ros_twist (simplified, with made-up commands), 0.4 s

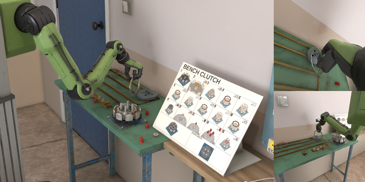R 529 -294 102, 2 -1 -100, 88 -48 2, 0, tips 17 41 106, 19 51 107, 7 45 62, -10 44 56. Base. Camera -919 -1447 844, 72 57 -40, 62 -79 1

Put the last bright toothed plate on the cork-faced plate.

twist: {linear: {x: 0.031, y: 0.079, z: -0.014}, angular: {x: 0.00, y: 0.00, z: 0.32}}
gripper: {position: 0.000}
thumb: {thumb_x: 0.002, thumb_y: 0.011, thumb_z: -0.007}
index: {index_x: 0.002, index_y: -0.012, index_z: -0.007}
middle: {middle_x: 0.000, middle_y: -0.002, middle_z: 0.008}
ring: {ring_x: 0.000, ring_y: -0.004, ring_z: 0.005}
cmd_vel: {linear: {x: 0.000, y: 0.000}, angular: {z: 0.000}}
